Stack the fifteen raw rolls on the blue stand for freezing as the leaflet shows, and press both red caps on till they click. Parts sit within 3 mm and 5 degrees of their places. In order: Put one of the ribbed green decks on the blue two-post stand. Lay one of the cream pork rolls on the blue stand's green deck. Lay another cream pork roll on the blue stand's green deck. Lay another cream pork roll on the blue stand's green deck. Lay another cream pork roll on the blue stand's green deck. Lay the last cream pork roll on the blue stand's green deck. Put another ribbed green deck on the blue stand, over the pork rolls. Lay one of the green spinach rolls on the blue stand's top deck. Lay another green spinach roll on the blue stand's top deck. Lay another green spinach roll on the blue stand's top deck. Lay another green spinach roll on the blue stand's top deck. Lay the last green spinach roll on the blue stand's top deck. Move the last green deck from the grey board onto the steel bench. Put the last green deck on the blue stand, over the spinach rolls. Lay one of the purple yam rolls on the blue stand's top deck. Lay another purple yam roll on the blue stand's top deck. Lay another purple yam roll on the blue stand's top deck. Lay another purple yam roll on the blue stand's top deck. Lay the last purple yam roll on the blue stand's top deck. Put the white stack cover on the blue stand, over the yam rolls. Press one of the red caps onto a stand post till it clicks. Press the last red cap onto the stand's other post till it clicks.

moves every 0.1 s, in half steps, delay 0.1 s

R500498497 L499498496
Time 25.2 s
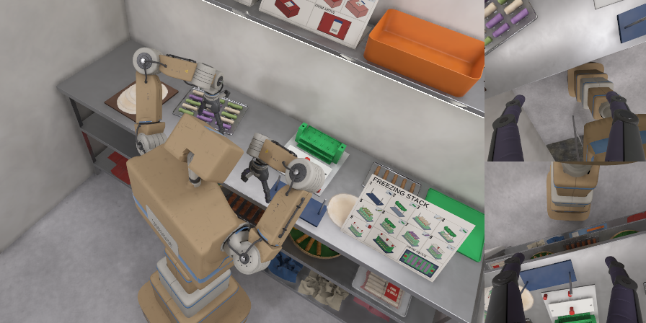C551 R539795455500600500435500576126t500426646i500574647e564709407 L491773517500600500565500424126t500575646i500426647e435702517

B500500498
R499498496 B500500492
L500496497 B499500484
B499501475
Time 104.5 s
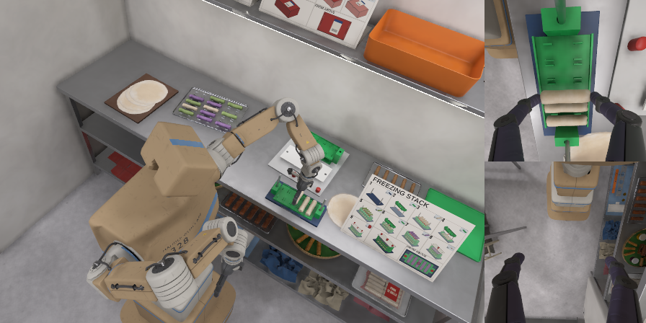C551 R515795366500600500553500585126t500426646i500574647e477709327 L595840477500600500552500585076t500547646i500454647e560734503

L497528498
L498520499
L496510500
L496500500
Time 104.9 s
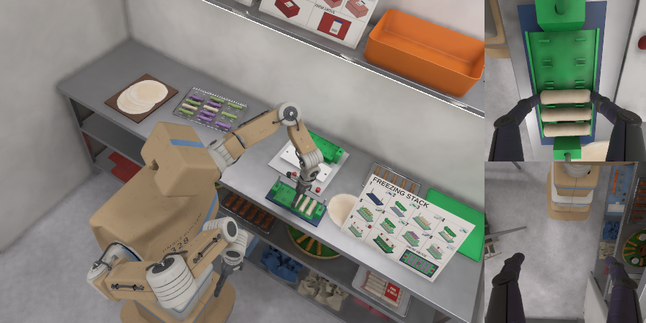C551 R516795366500600500553500585126t500426646i500574647e477709327 L595846477500600500552500585076t500547646i500454647e562737502

hold
Li500502500
Lt500498500
hold
Li500501500
L498496499t500499500
hold
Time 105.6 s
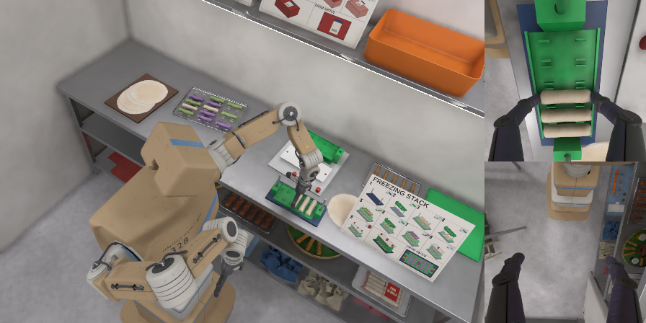C551 R515795366500600500553500585126t500426646i500574647e477709327 L595846477500600500553500585077t500547646i500454647e562737502

Lt500498500i500502500
L497496498t500497500i500504500
Lt500496500
Lt500498500i500502500
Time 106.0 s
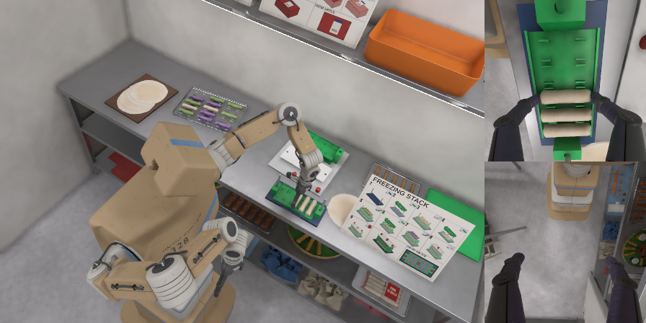C551 R515795366500600500553500585126t500426646i500574647e477709327 L595846477500600500553500585077t500548646i500454647e562737502

Lt500501500i500499500
L498494499t500502500i500497500
Lt500504500i500495500
L496494500t500510500i500488500
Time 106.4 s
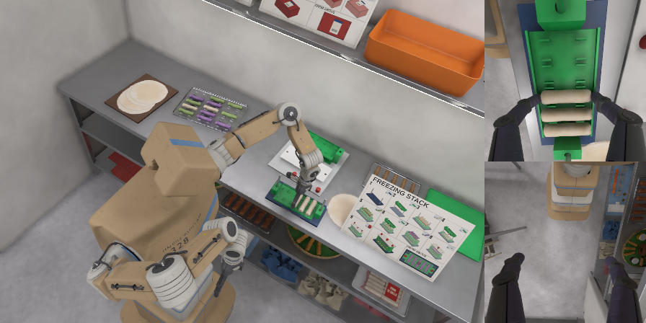C551 R515795366500600500553500585126t500426646i500574647e477709327 L595846477500600500553500585080t500549646i500453647e562737502

L496494500t500512500i500488500
L497482501t500508500
L497460501
L497430498
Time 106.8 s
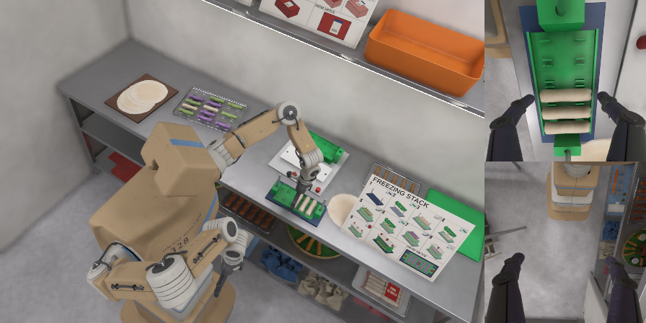C551 R516795366500600500553500585126t500426646i500574647e477709327 L595843477500600500552500585103t500560646i500441647e561737502

L497400498
L497386498
L497388501
L497408501
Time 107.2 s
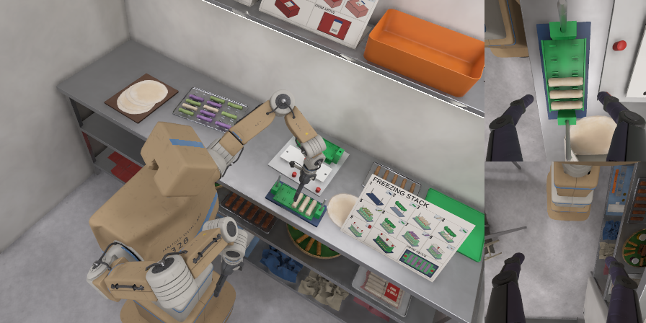C551 R515795366500600500553500585126t500426646i500574647e477709327 L595823477501600500552500585103t500560646i500440647e555727505

L497436501
L496462500
L497482498
hold
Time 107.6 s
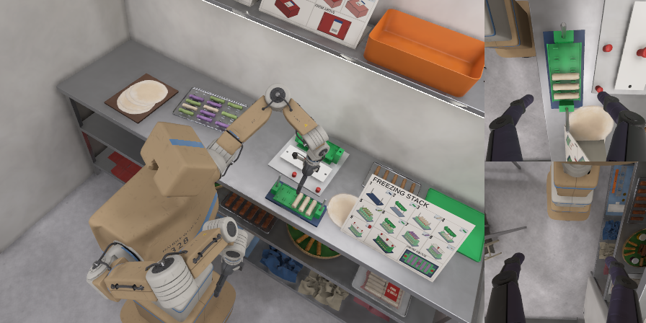C551 R515795366500600500553500585126t500426646i500574647e477709327 L595812477501600500552500585103t500560646i500440647e550720504

L497496501
hold
B498501500
L497496498 B492503500
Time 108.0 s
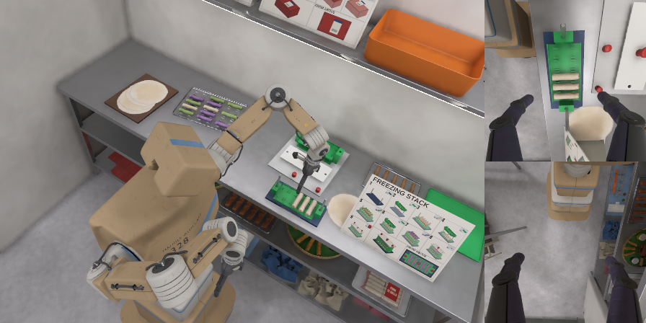C551 R515795366500600500553500585126t500426646i500574647e477709327 L595812477500600500552500585103t500560646i500440647e550720504

B482506500
B472510499
B463514499
B455517499
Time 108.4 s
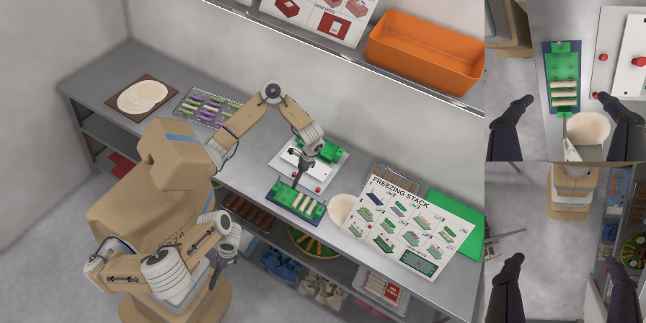C551 R510795373500600500553500585126t500426646i500574647e472709333 L589811484500600500553500585103t500560646i500440647e545720510

B447519499
B443521499
B439523499
B436524499
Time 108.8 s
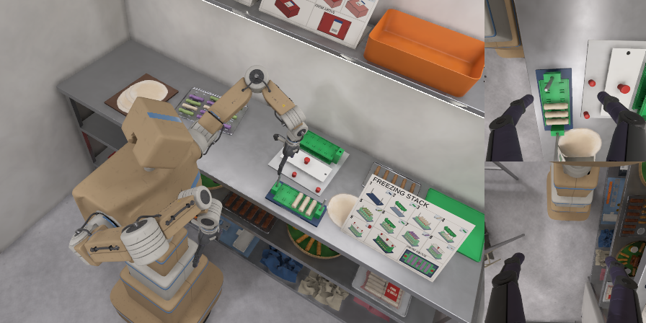C551 R494795392500600500553500585126t500426646i500574647e458709351 L574811503500600500553500585103t500560646i500440647e532720528

B435524499
B434524499
B437523499
B441522499
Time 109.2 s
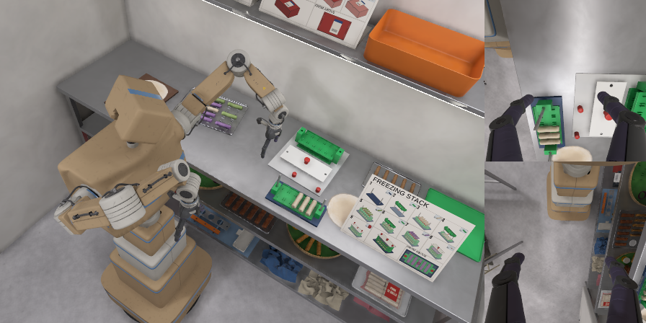C551 R476795415500600500553500585126t500426646i500574647e440709374 L557811526500600500553500585103t500560646i500440647e515720550

B446520500
B452517500
B461514499
B469511499
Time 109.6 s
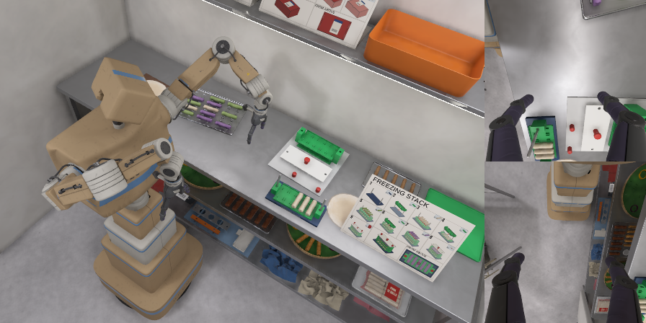C551 R462795434500600500553500585126t500426646i500574647e424709394 L542811544500600500553500585103t500560646i500440647e500720569

B477509500
B489505500
hold
hold
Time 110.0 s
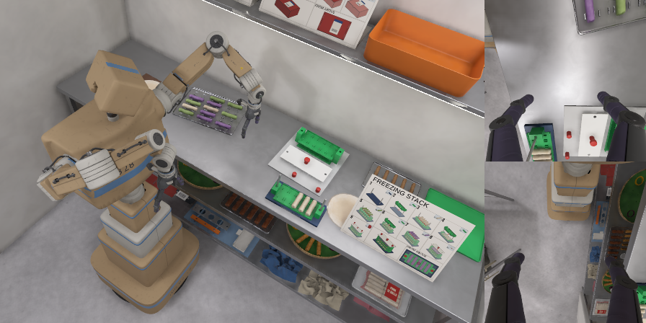C551 R457795441500600500554500584126t500426646i500574647e418709402 L537811551500600500553500585103t500560646i500440647e494720577

hold
hold
hold
hold
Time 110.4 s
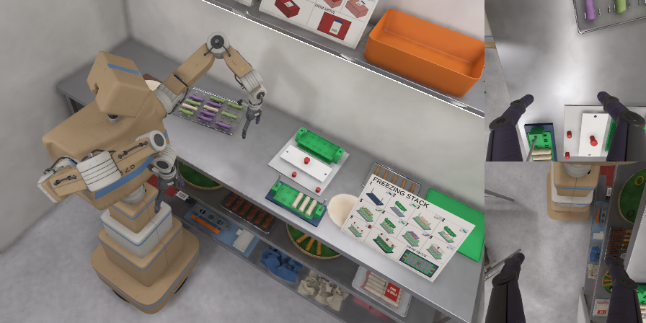C551 R457795440500600500554500584126t500426646i500574647e418709402 L538811550500600500553500585103t500560646i500440647e493720578

hold
hold
L483498518502488501500
L468500539501476503500
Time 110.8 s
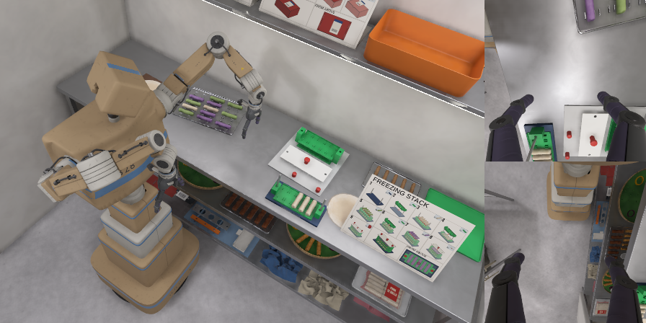C551 R457795440500600500554500584126t500426646i500574647e418709402 L538811551500600500553500585103t500560646i500440647e494720578

L452502567502460504500
L439506587503448506500e455518559
L430508598502440508500e442510557
L425508602502436508500e435496546
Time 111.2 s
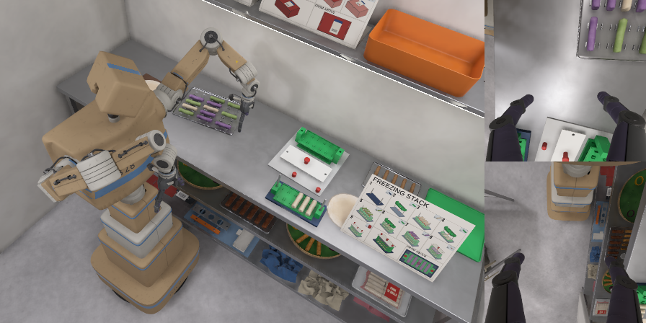C551 R457795440500600500554500584126t500426646i500574647e418709402 L527813566497600500524500597103t500560646i500440647e486723589

L422508605501434510500e429486536
L423506606501436510500e433488529
L423506606501434510500
L425508607500434509500
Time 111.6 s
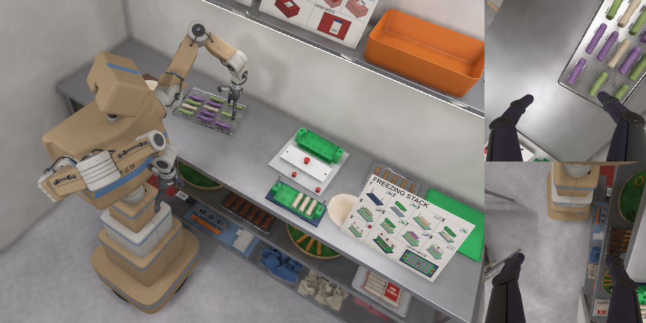C551 R457795440500600500554500584126t500426646i500574647e418709402 L512815588491600497476501597103t500560646i500440647e470722598

L426510605498436508500
L425516603497438510500
L428532597496438507500
L438550589496438507500
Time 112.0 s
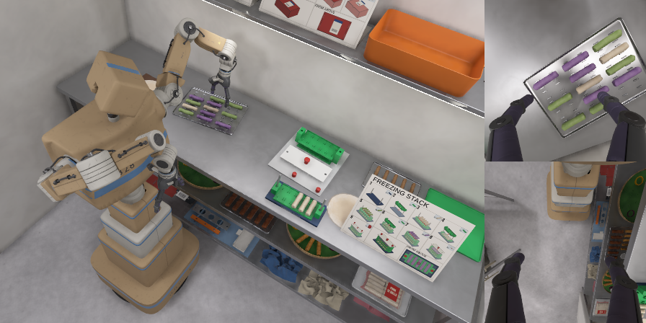C551 R457795440500600500554500584126t500426646i500574647e418709402 L496819610488599488434501575103t500560646i500440647e458723603

L454570564497442505500
L472580537497450505500
L486564517498466503500
L491542508499478502500
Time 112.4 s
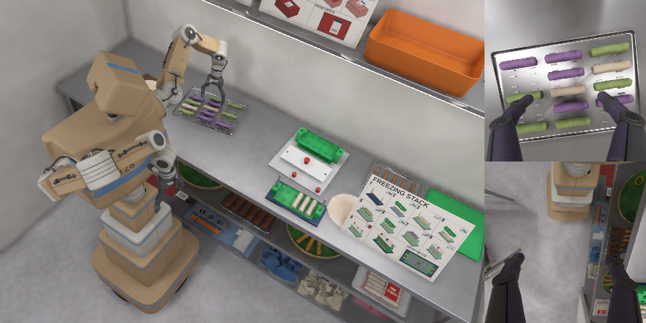C551 R457795440500600500554500584126t500426646i500574647e418709402 L488835622490597480410500544103t500560646i500440647e455733608

L494522503501488498500
L496510500
L497504498
hold
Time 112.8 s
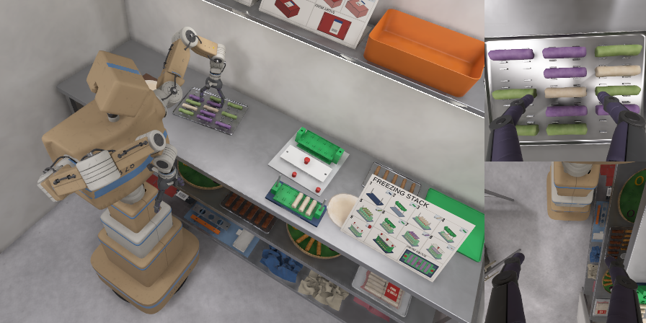C551 R457795440500600500554500584126t500426646i500574647e418709402 L487839623492597479407500537103t500560646i500440647e455738610

hold
hold
hold
L497512501t500497500i500503500
L497526501t500494500i500508501
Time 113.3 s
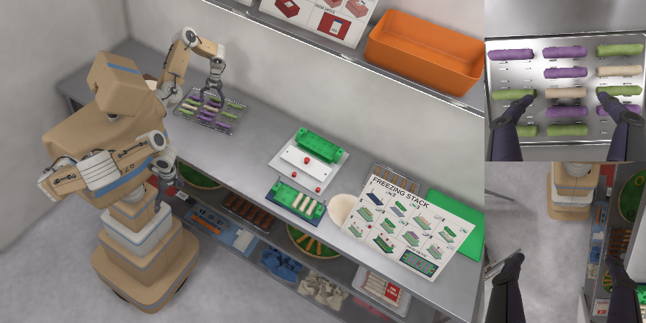C551 R457795440500600500554500584126t500426646i500574647e418709402 L488840623492597479407500537103t500560646i500440647e455738610

L497532501t500498500i500502500
L497530501502500501500t500495501i500506501
L496526500t500502500i500501500
L497518498t500497500i500507500
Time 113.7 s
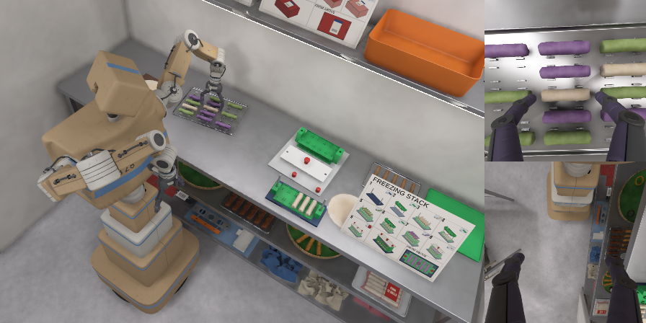C551 R457795440500600500554500584126t500426646i500574647e418709402 L488847623492597479407500537095t500556646i500445647e457742611

Lt500501500i500501500
Lt500500499i500497499
hold
L498498499
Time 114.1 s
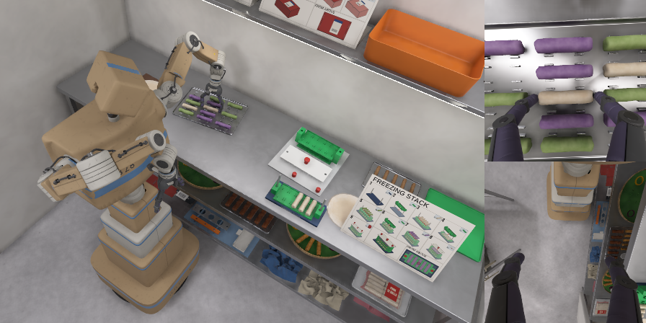C551 R457795440500600500554500584126t500426646i500574647e418709402 L488849623491598480407500537091t500556646i500448647e458744611

Lt500494500i500505500
hold
hold
Lt500500501i500501500
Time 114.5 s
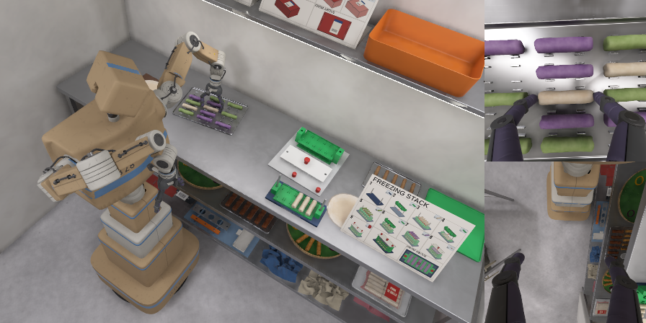C551 R457795440500600500554500584126t500426646i500574647e418709402 L488849623491598480407500537087t500552646i500449647e458744611

Lt500499500i500505500
Lt500496500i500510500
L496494500
L497482501t500493500i500510500
L498466499500502500500
L497440498500512500500t500493500
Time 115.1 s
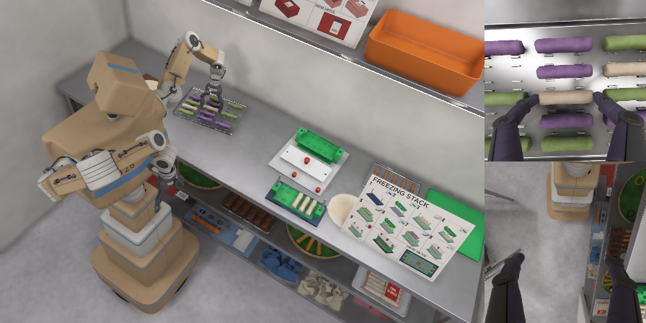C551 R457795440500600500554500584126t500426646i500574647e418709402 L488848623491598480407500537083t500551646i500452647e458743611

L499418495498524499500
L507402483498542499500
L520400465500556500500
L539422435499564502500t500494500i500509500
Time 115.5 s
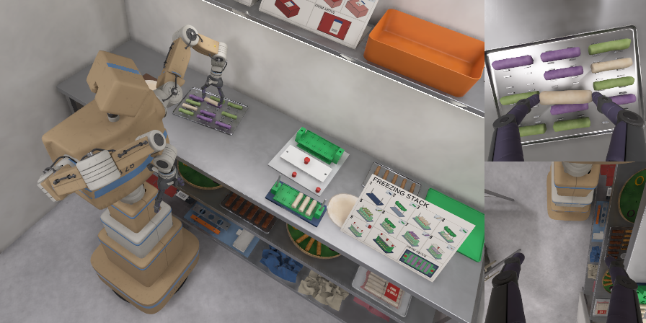C551 R457795440500600500554500584126t500426646i500574647e418709402 L488833622489598481415500552080t500550646i500453647e457733608

L553452411499564502500
L561470397497566501500
L560476394497564501500
L560480394497564501500t500493500i500509499
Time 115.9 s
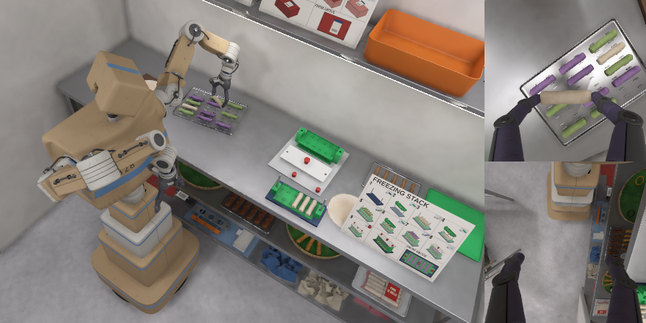C551 R457795440500600500554500584126t500426646i500574647e418709402 L499821606481598489448499586078t500549646i500454647e465724602

L561480397498562499500e575494458
L563478393498564499500e580484440
L564476392498564499500t500495500i500507500e580480428
L563476393498564499500t500497500i500504500e574478418
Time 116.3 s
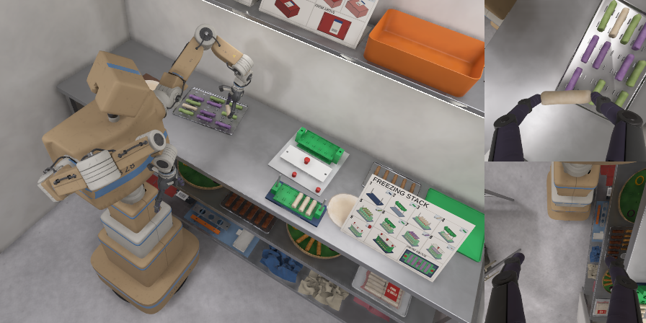C551 R457795440500600500554500584126t500426646i500574647e418709402 L513817584477597499493499600076t500548646i500455646e480722592

L562478395498564499500t500498500i500503500e569482411
L556480403497558498500i500502500
L548482417497548498500t500499500
L535484439497536498500i500501500
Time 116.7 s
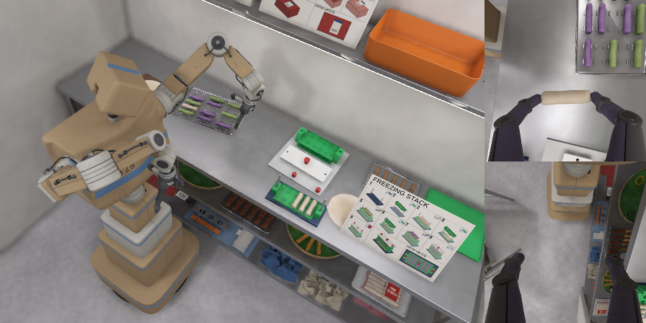C551 R457795440500600500554500584126t500426646i500574647e418709402 L526813563479597509537499593076t500548646i500455646e494718574

L523488460498524499500
L511492481t500499500e512504484
L501496494498504499500i500501500
hold
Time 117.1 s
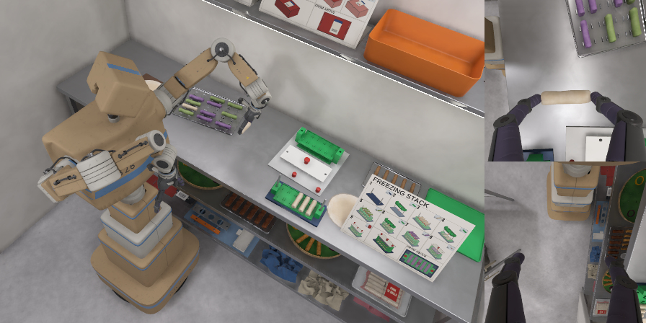C551 R457795440500600500554500584126t500426646i500574647e418709402 L531812553480597513554500584077t500548646i500454646e499716565

hold
Li500502500
Lt500498500i500503500
L497494501t500497500i500504500
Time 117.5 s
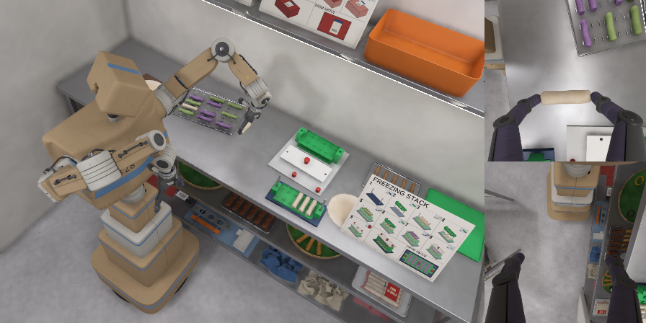C551 R457795440500600500554500584126t500426646i500574647e418709402 L532812553481597512555500584078t500548646i500454646e499717565

Lt500496500i500505500
Li500506500
L496496500
Lt500497500i500505500
Lt500498500i500504500
Li500502500 B501500500
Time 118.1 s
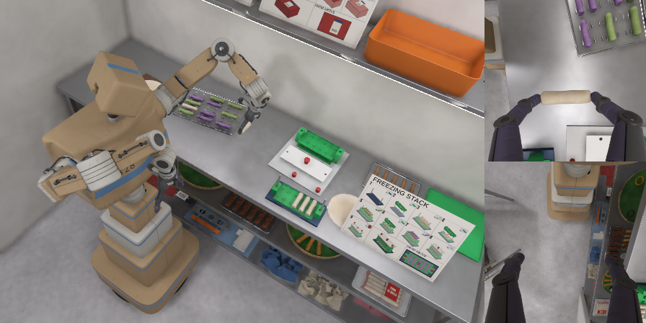C551 R457795440500600500554500584126t500426646i500574647e418709402 L531811553481597512555500584077t500548646i500455646e498717565

Lt500499500 B504498500
B510496500
B515495501
Lt500498500i500503500 B520493501
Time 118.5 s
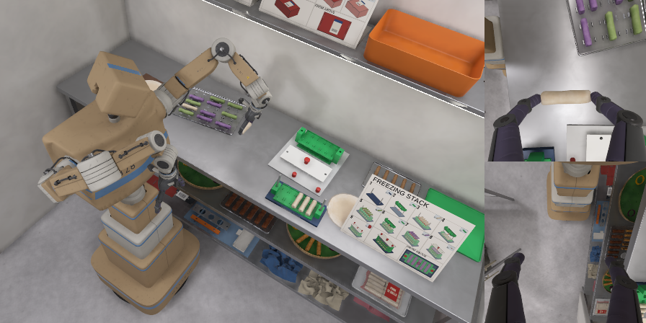C551 R458795439500600500553500584126t500426646i500574647e419709400 L532811552481597512554500584077t500548646i500454646e500717564

Lt500497500 B525491501
B530489501
B534487501
Lt500498500 B538486501
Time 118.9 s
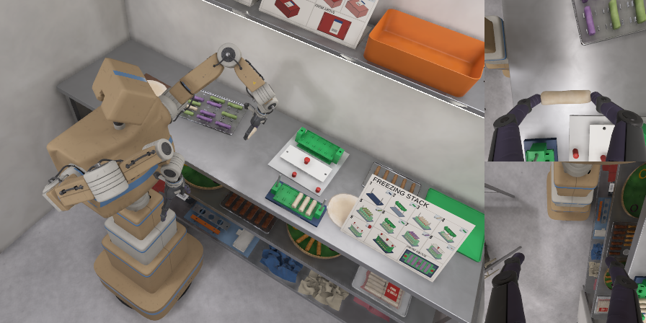C551 R465795430500600500553500585126t500426646i500574647e426709392 L539811544481597512554500584077t500548646i500454646e506717555

B540485502
B544484502
B546483502
B546483501
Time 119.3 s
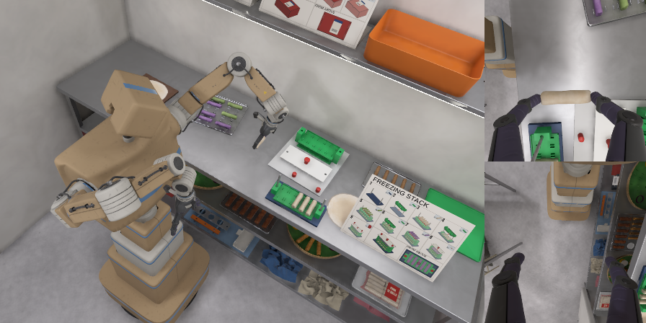C551 R476795416500600500553500585126t500426646i500574647e438709377 L550811530481597512554500584077t500548646i500454646e517717541

B547483501
B548483502
B546483502
B545483502
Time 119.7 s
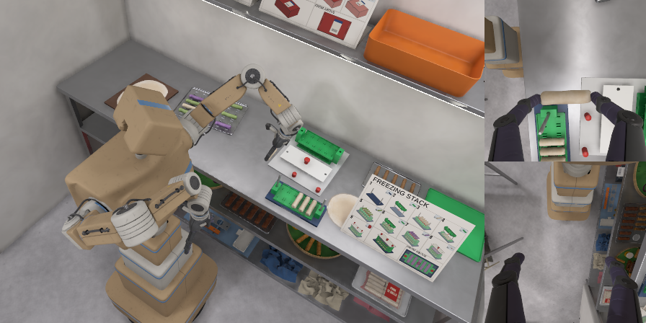C551 R490795399500600500553500585126t500426646i500574647e451709361 L563811514481597512553500585077t500548646i500454646e530717525

B544484501
B541485501
B539486501
B536487501
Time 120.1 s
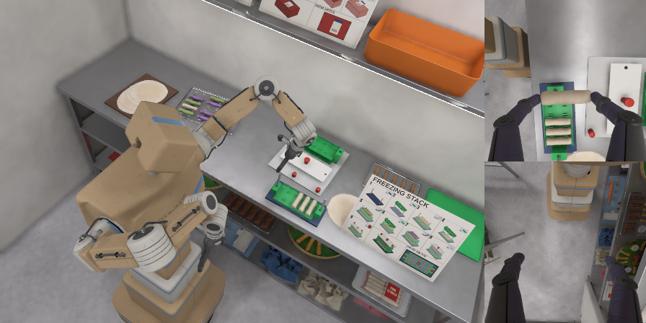C551 R502795384500600500552500585126t500426646i500574647e464709346 L575811499481597512553500585077t500548646i500454646e541717510

B532488501
B527490501
B522492501
B517494501
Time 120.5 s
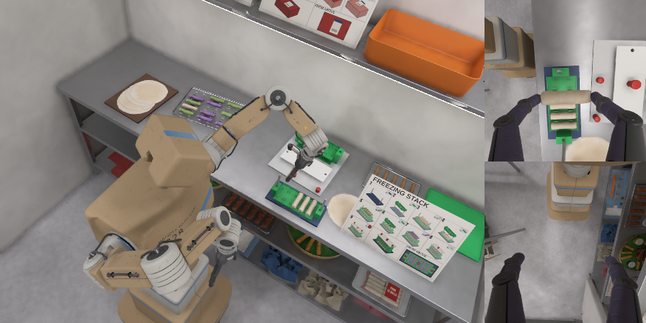C551 R512795373500600500552500585126t500426646i500574647e473709334 L584811487481597512553500585077t500548646i500454646e550717499

B512496501
B506498500
hold
hold
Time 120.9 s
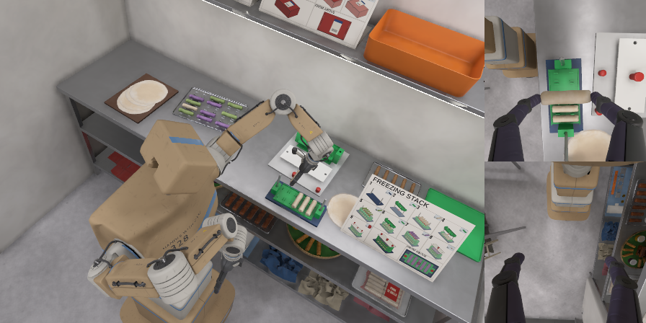C551 R515795369500600500552500586126t500426646i500574647e477708330 L587811483480597512553500585077t500548646i500454646e553717495

hold
hold
hold
hold
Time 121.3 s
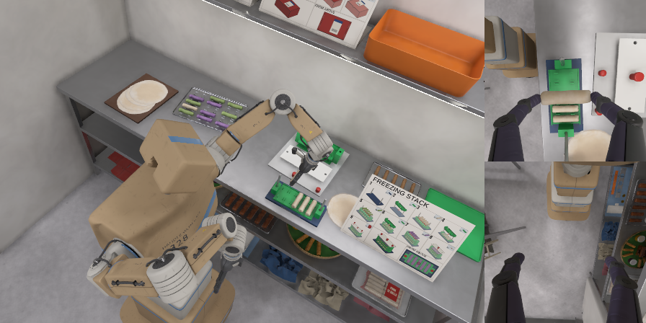C551 R515795369500600500552500586126t500426646i500574647e477709330 L587811484481597512553500585077t500548646i500454646e554717495

hold
L497514498
L498538496
L498564496
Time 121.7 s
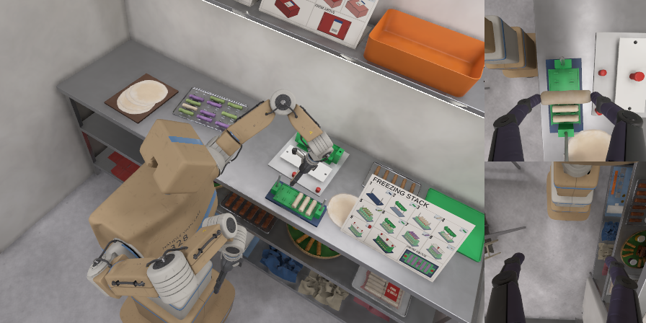C551 R515795369500600500552500586126t500426646i500574647e477709330 L587813483481597512553500585077t500548646i500454646e554717495

L499580495
L497586493
L497574493
L498554496
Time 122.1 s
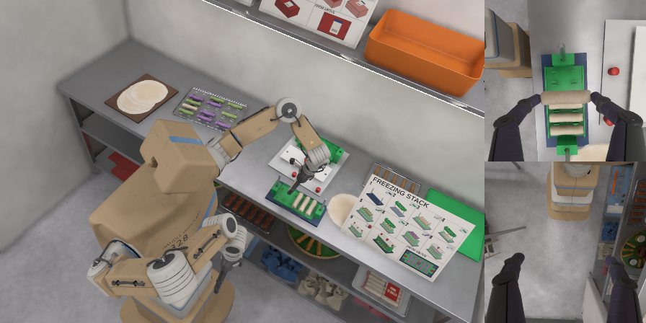C551 R515795369500600500552500586126t500426646i500574647e477709330 L587829482480597512553500585077t500548646i500454646e560726494

L497534498
L497518498499500497500
L497508498
L497504498
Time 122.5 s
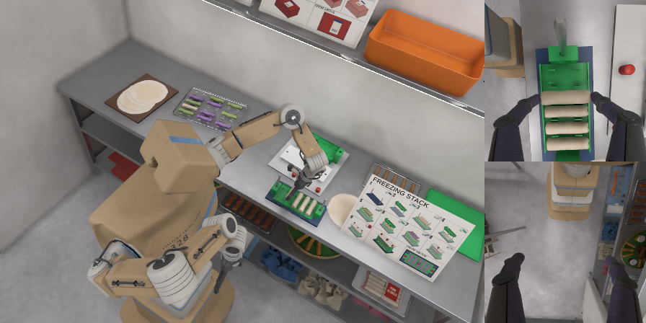C551 R515795369500600500552500586126t500426646i500574647e477709330 L587838482481597512553500585077t500548646i500454646e563732493

hold
L497498501
hold
hold
